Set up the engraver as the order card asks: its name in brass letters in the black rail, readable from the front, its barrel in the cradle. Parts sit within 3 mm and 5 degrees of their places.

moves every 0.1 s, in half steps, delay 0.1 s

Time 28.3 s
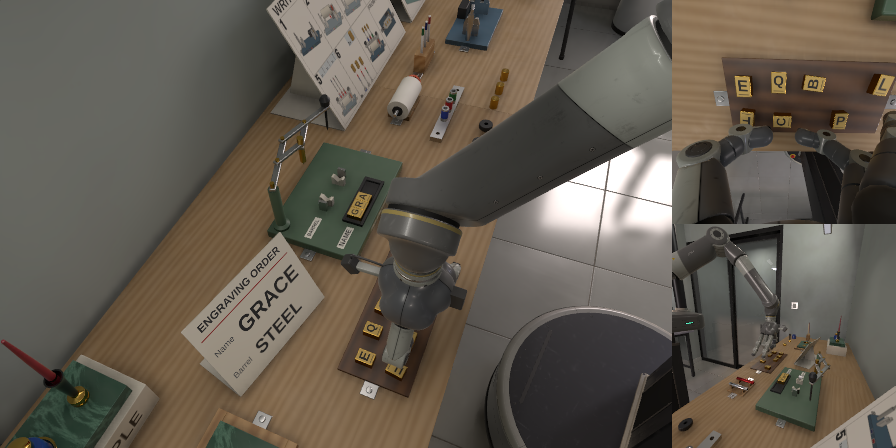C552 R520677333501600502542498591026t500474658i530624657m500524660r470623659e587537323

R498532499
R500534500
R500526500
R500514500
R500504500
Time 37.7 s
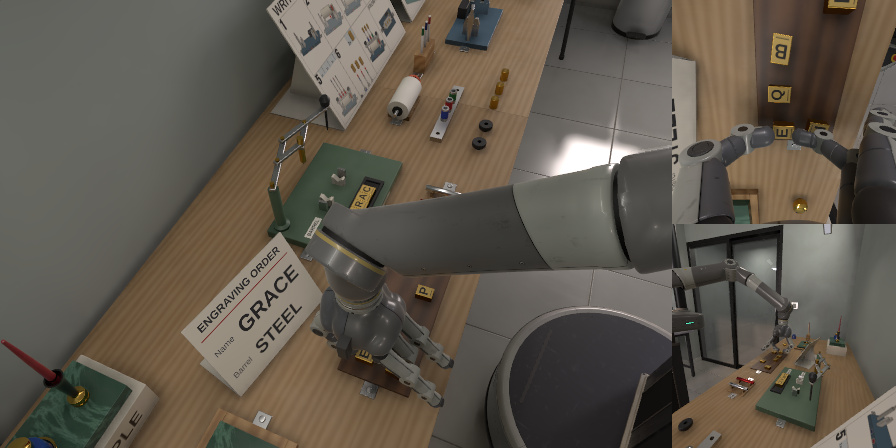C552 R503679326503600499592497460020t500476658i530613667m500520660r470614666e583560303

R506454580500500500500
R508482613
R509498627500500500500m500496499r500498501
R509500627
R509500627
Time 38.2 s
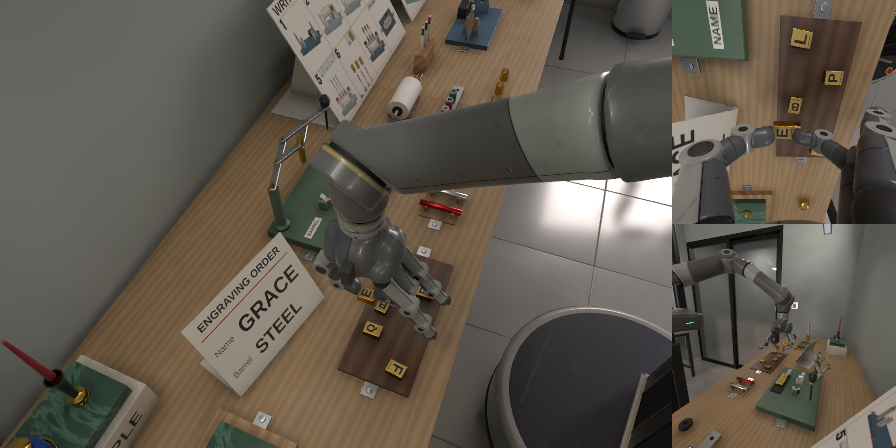C552 R505671353503600499592497460020t500477658i530610669m500520660r470607670e578553316

R509498627502500501500
R509498627
R509498627502502501500
R509500627
R509500624500500503500
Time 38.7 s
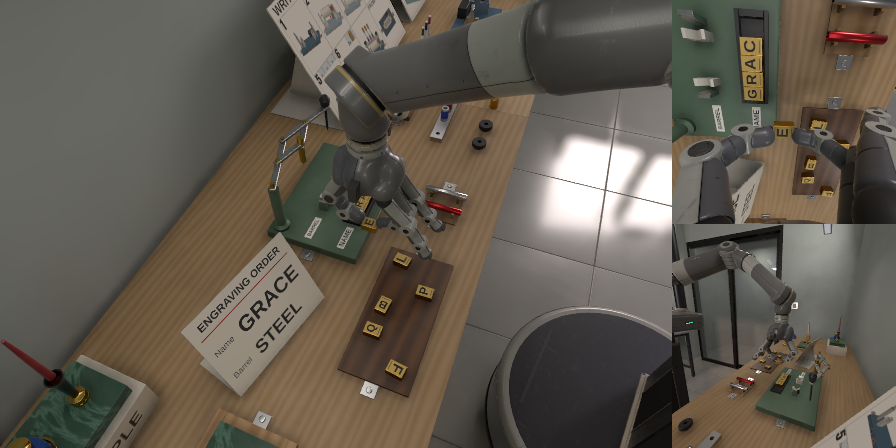C552 R507671388502600499592498460020t500477658i530610669m500520660r470606670e569553335

R508504613
R508508594
R504518561
R503522531
R501514511
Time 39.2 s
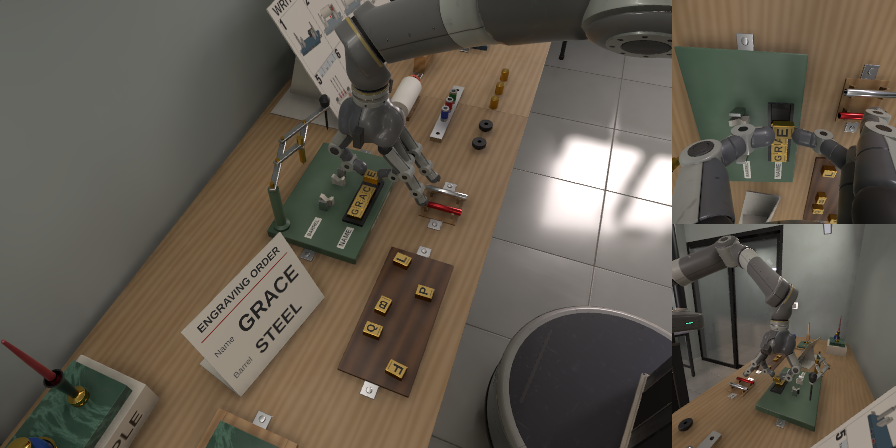C552 R509674413501600499592498460020t500477658i530610669m500520660r470606670e564556349

R500504503
hold
hold
R500506500
R498514499
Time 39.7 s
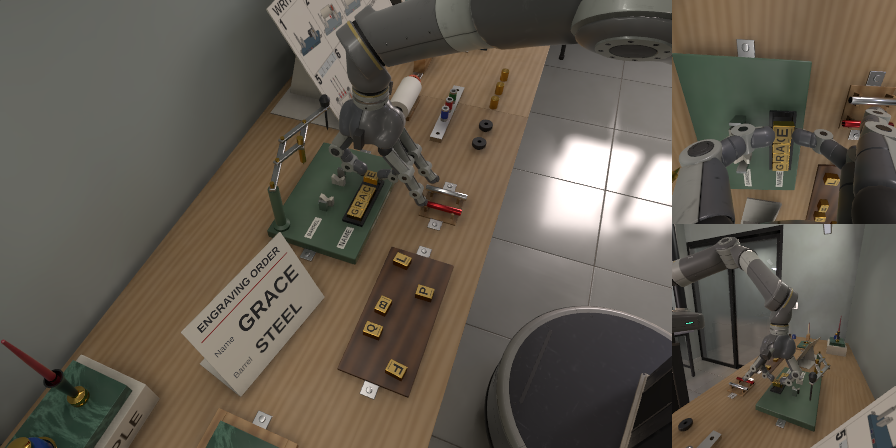C552 R509676414501600499592499460020t500477658i530610669m500520660r470606670e564557349

R498516499
R498514499
R500512500
R500510500
R500506500
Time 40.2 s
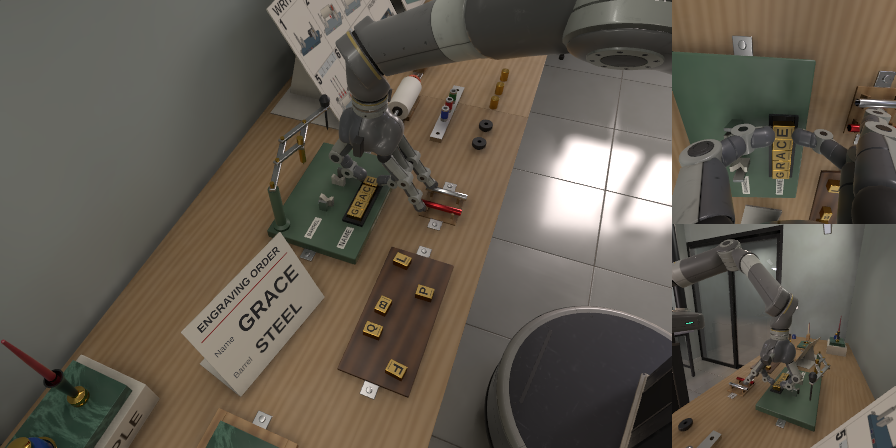C552 R508680414501600499592499460020t500477658i530610669m500520661r470606670e562559350

hold
hold
Rt500501500i500502499m500498499
Rt500500499i500501500m500499500
Rt500498500m500502500
Rt500497500m500503500
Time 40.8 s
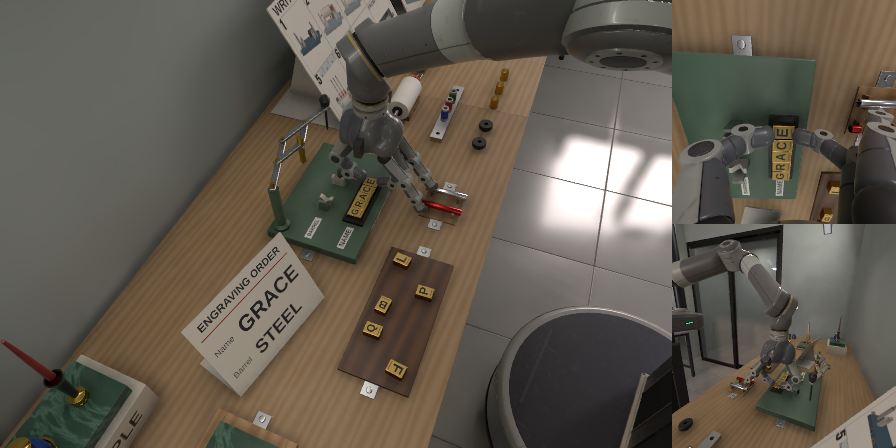C552 R509680414501600499592499460020t500477658i530611668m500520661r470606670e562559350

Rt500496500m500504500
hold
hold
Rt500496501
R499492502
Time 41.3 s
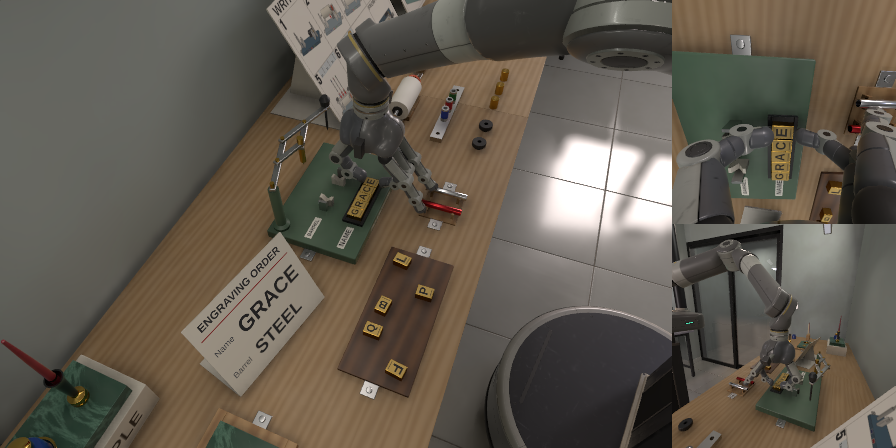C552 R509680413501600499592499460025t500475657i530610669m500524661r470606670e563559350

R499476502
R511460499504484498500r500501499
R531448494511458496500t500501500i500508494r500510494
R550452490517436498500i500507495r500513491
R565466487518424500500r500513491
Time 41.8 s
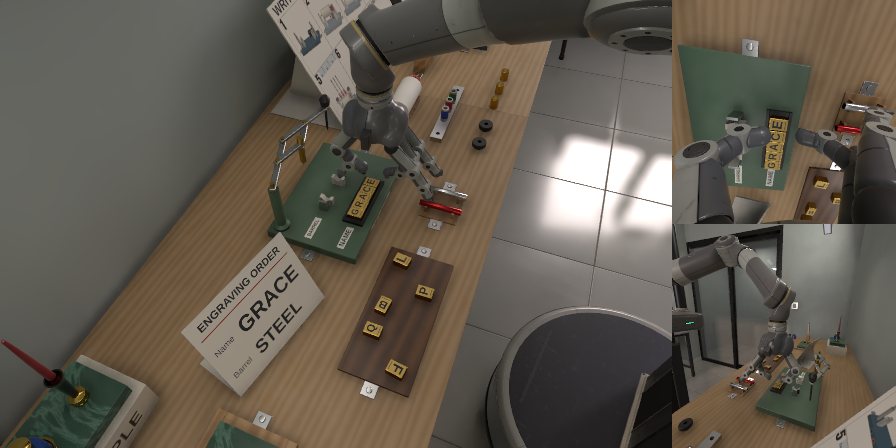C552 R513671413501600505598500481029t500472658i530612667m500524661r470611667e570548345

R564482488516436500500i500505495r500509492
R549490491511462499500i500505495r500506495
R529494496504484498500i500508493r500504497
R511498499501496498500r500503498
Ri500505496
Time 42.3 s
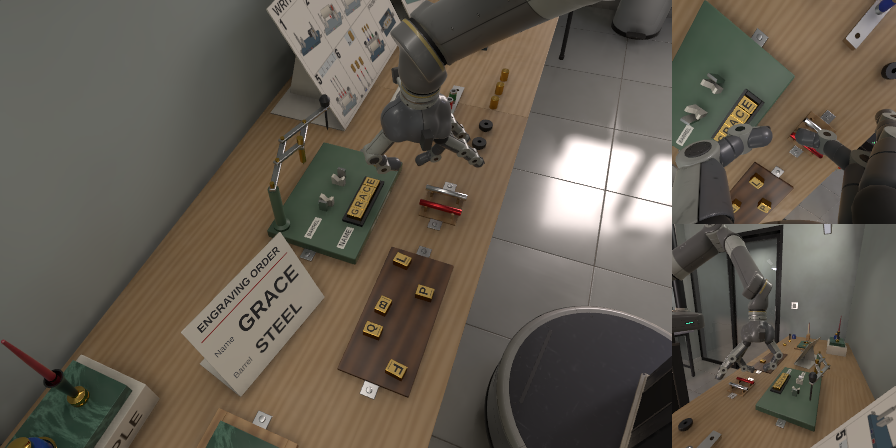C552 R526667411496599515598500522027t500473658i530622659m500524661r470624657e579537342

hold
hold
Rt500498503m500502502
Rt500488511m500516512
Rt500461521m500540520
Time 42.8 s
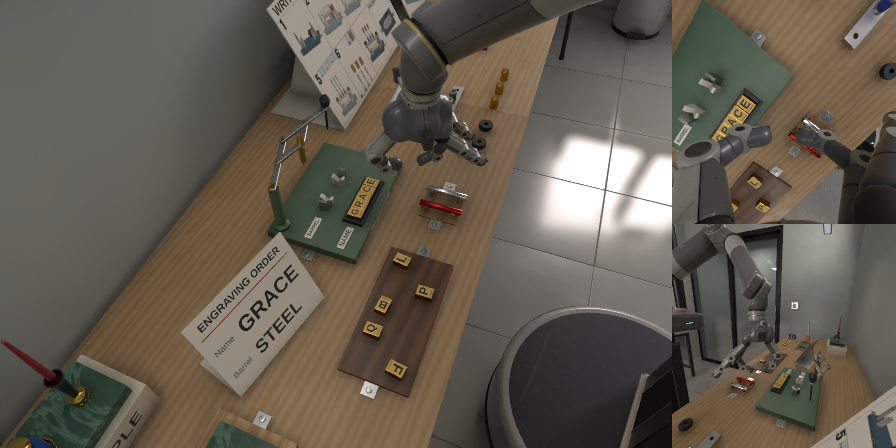C552 R526667411497599515598500521034t500471661i530624657m500528664r470625657e579537342

Rt500447518m500552516
Rt500448507m500545506
Rt500468499
Rt500482496m500515497
hold
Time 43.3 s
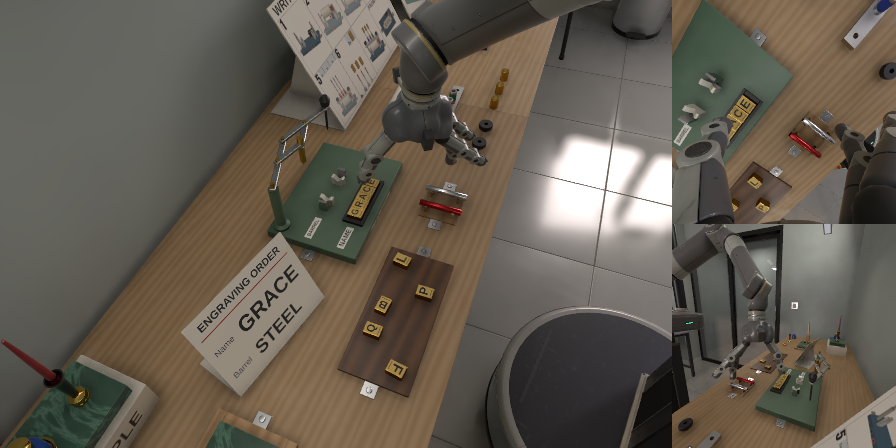C552 R526667411497599515598500521151t500411677i530624657m500585679r470625657e578537342

hold
R511500499500494500500t500507499m500492499
R524500496502488501500t500511500m500488500
R532498495506478502500t500510499m500489499
R532498495507468504500t500509499m500489500
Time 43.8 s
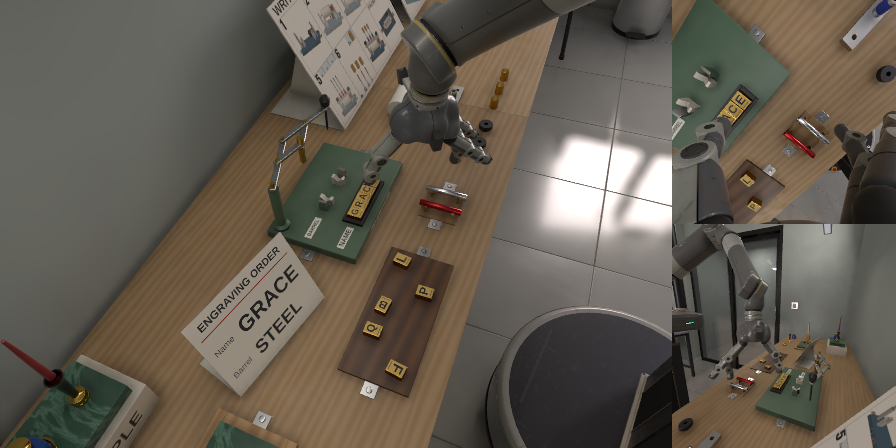C552 R530667410495598517595500531137t500418677i530624657m500578678r470625657e582533343

R532500495509462505500t500508499m500488500
R532500495509460505500t500508500m500488500
R532500495508458506500t500507500m500488500
R532504495508460506500t500507500m500488500
R531506497508462506500t500507500m500488500
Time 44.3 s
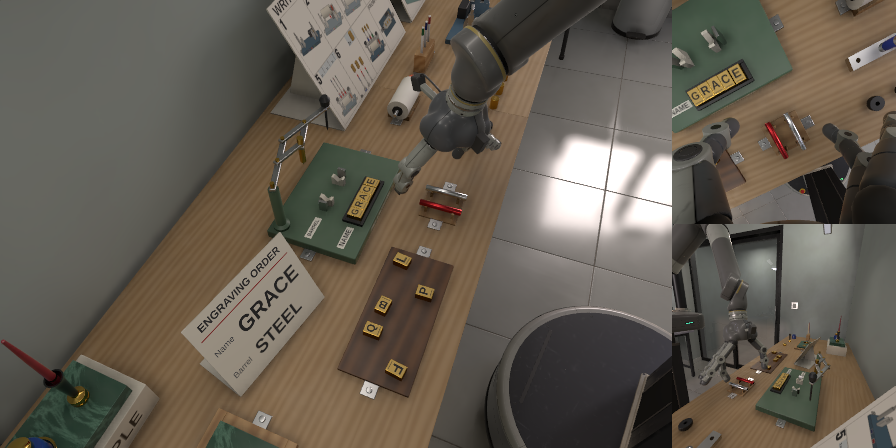C552 R538667409482596520576501565109t500428676i530625657m500561678r470625657e593522353

R528506497505462507500t500508500m500488500
R523506498503470505500t500509500m500488500
R516504500502480504500t500510500m500488500
R513506497502484504500t500510500m500488500
R513506497502484504500t500510500m500488500
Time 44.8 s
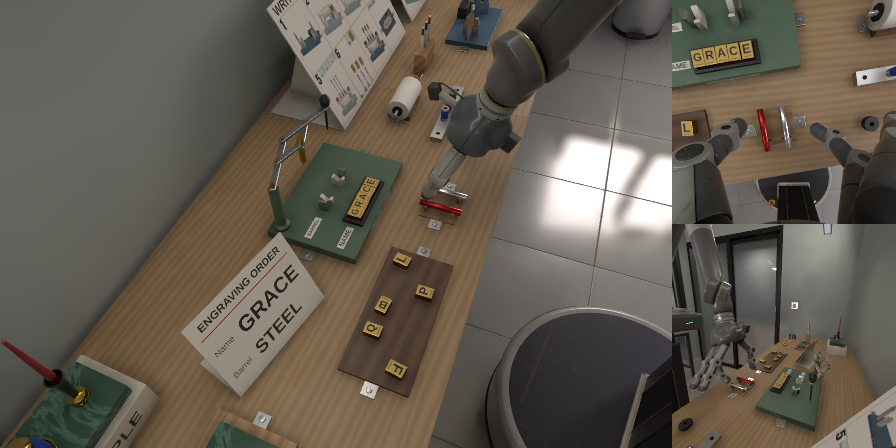C552 R544669408472594518556500583080t500440676i530625657m500543678r470625657e601516370

R512508502500484503500t500510500m500488500
R510510500499484504500t500509500m500488500
R508512499501484506500t500511500m500488500
R508510499502486504500t500512500m500488500
R507514498500490503500t500512500m500490500
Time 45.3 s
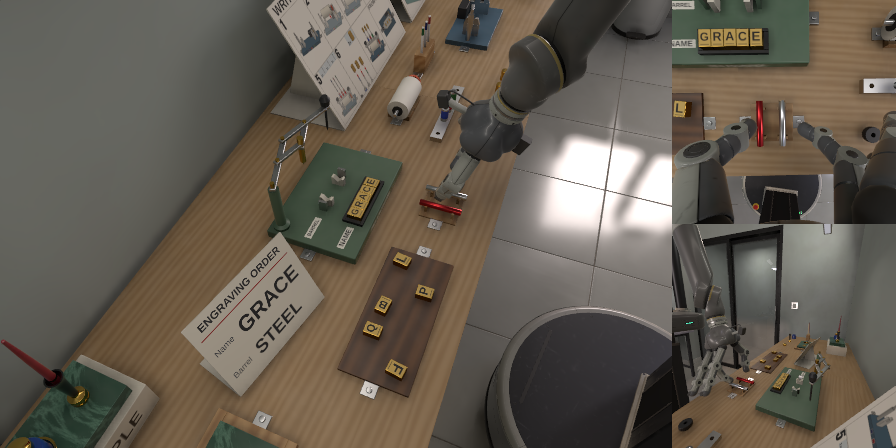C552 R547672408467593515543501590048t500454676i530625657m500525678r470625657e607516386

R501516498499492502500t500512500m500495500
R502512501499496502500t500513500m500496500
Rt500513500m500498500
Rt500514499
Rt500503499m500496499
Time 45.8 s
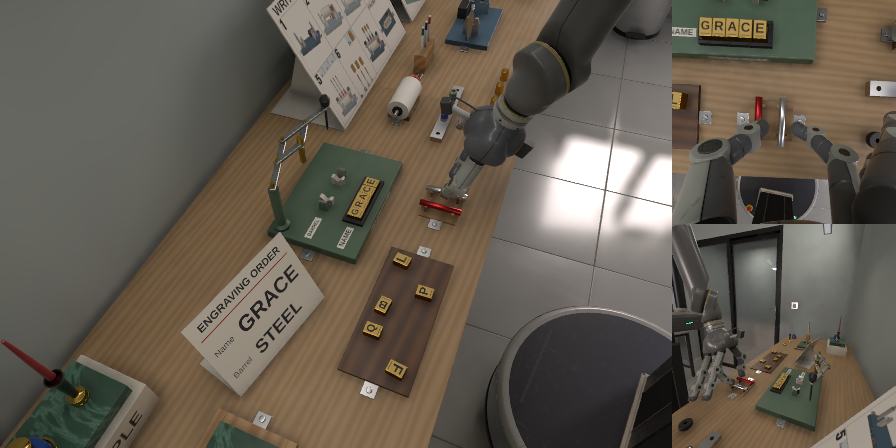C552 R547674408465593514540501592024t500472676i530625657m500519678r470625657e607518392

Rt500502500m500500499
R500502500t500502499m500498499
R498512499t500509497i500496503m500490496r500498502
R497522497t500515495i500493506m500481492r500494505
R497526500t500516495i500493506m500479491r500491508
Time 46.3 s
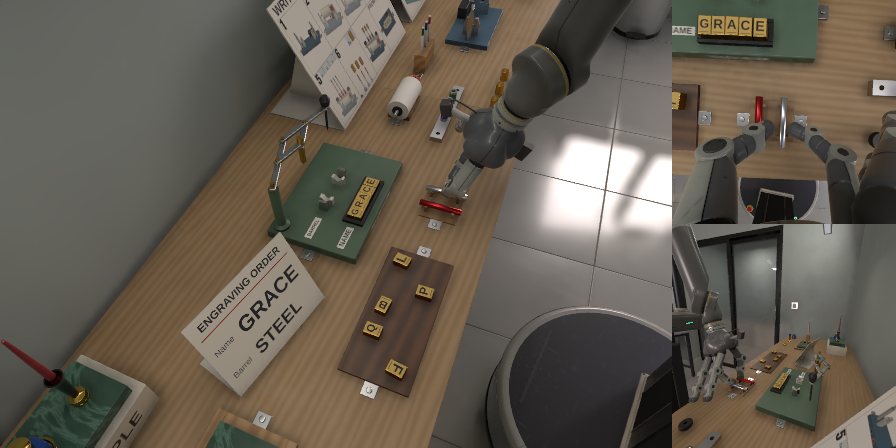C552 R547677408465593514540501592005t500480674i530621660m500509674r470623659e605520394

R497524500t500497502i500503497m500507503r500502498
R500522500t500495503m500515506
R501522498i500506495m500517507
Rm500520509
R503520497m500524511
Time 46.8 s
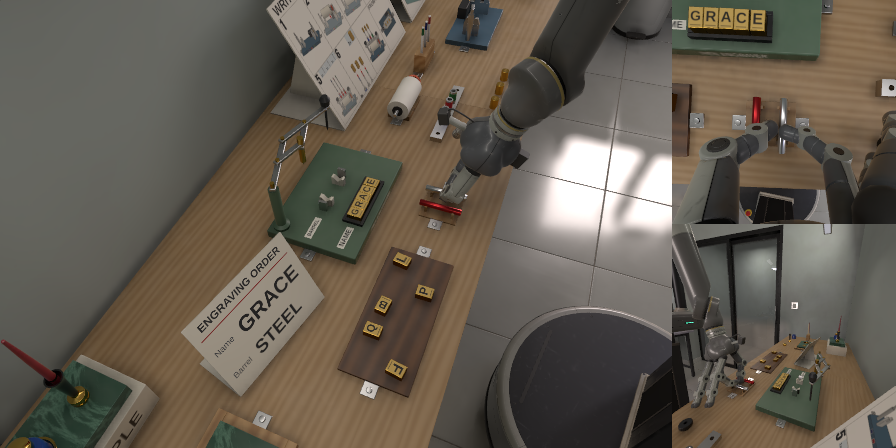C552 R546680408464592514540501592000t500480675i530625657m500503669r470624657e603523398

Rm500527513
Rm500530513
R503516500m500533514
R503506500m500536514
R503496500m500538514
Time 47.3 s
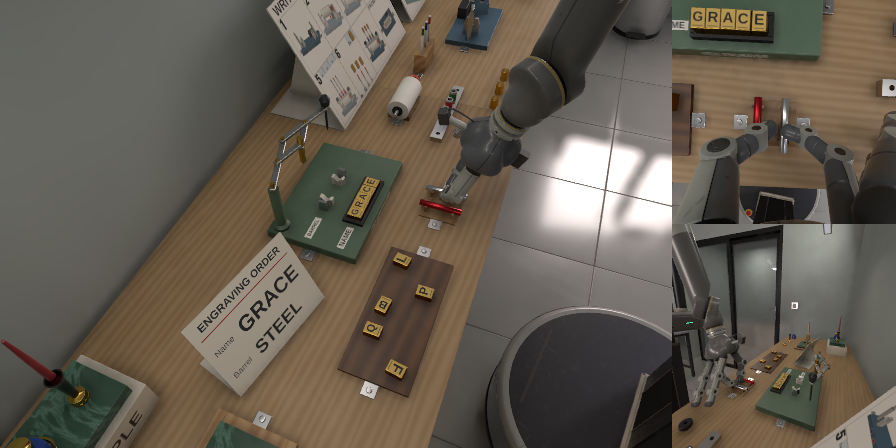C552 R546679407465592514540502592006t500479675i530625657m500508673r470625657e604522396

R502490504m500538512
R500482503m500501500
R500484500m500482495
R501494498m500478494
hold
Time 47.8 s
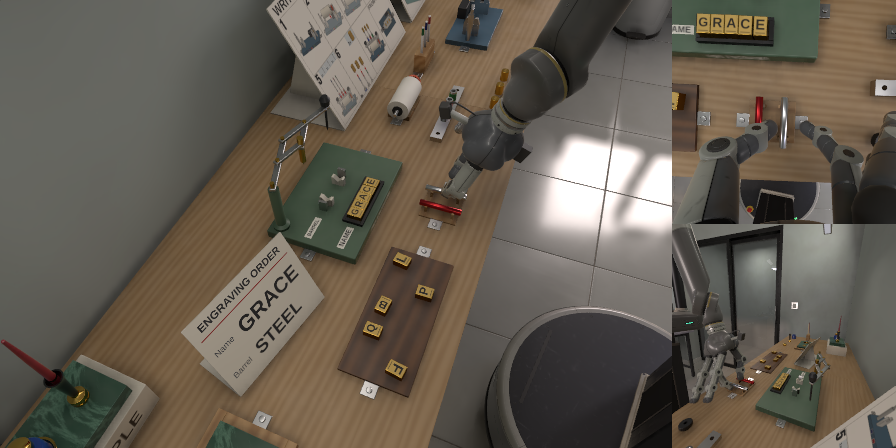C552 R546676408465593514540502592023t500479676i530625657m500525680r470625657e606520394

Rm500494498
R500500500t500498500m500499499
R500504500
R499508502
Rm500501500
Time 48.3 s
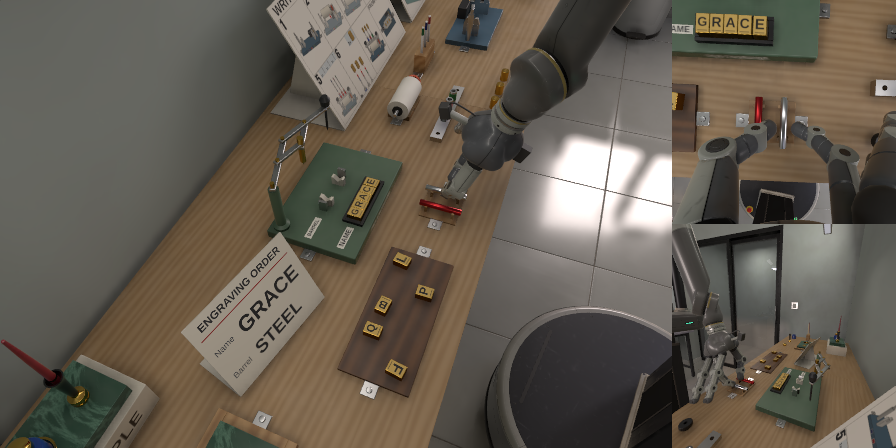C552 R546677408465593514540501592019t500478676i530625657m500520678r470625657e605520395

hold
hold
R502506501t500501500m500498499
R502514501t500503499i500498502m500493498r500497502
R502516501t500502500i500499500m500499500r500500499
R500514500t500502499i500499501m500497499r500499501
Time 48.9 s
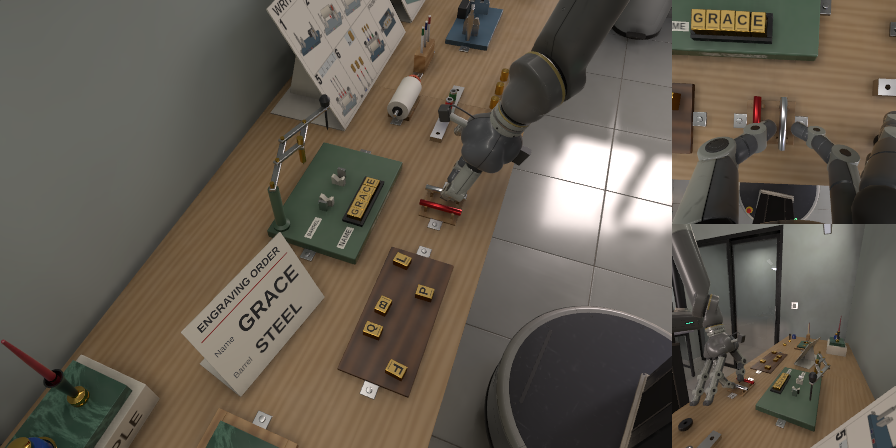C552 R546679408465593514540501592016t500478675i530624657m500517677r470623658e604522397

R500514500t500500501i500501499m500502501r500502498
R500514500i500504496
R500508500i500503497m500502501
Rr500501500
Ri500503497
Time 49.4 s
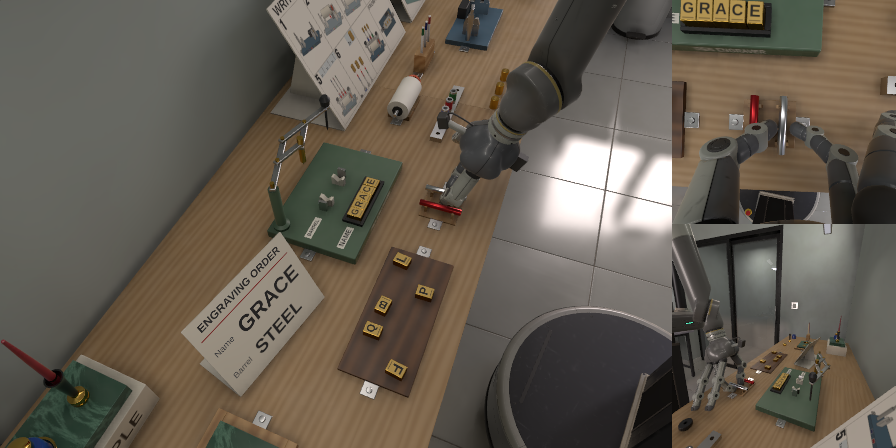C552 R546682408465593514540501592016t500479676i530622659m500518678r470624657e602524399

hold
Rt500505500i500503498m500496500
Rt500506500m500495500
Rt500506500m500495500
R502502501t500500499m500495500
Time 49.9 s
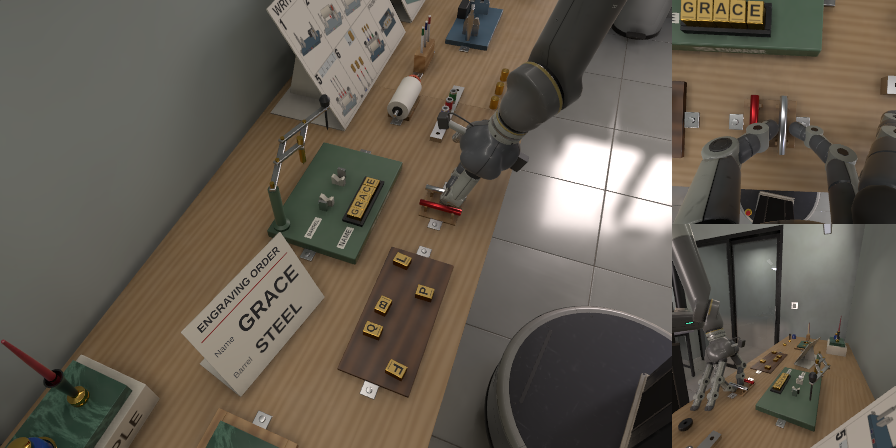C552 R546682408465593514540502592010t500482677i530624658m500515678r470625657e602524399

Rm500498500
Rt500505498i500499501m500496498r500499501
R500498500t500509498i500493506m500494497r500495504
R500482500t500509498r500492507
R500468500i500492506r500492506
